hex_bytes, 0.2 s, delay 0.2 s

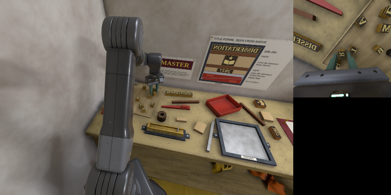R 48 570 668, 0 100 0, -90 0 -43, 32. Camera 605, 0 68 73, 100 0 0

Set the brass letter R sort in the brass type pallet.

800800800800800800FFF
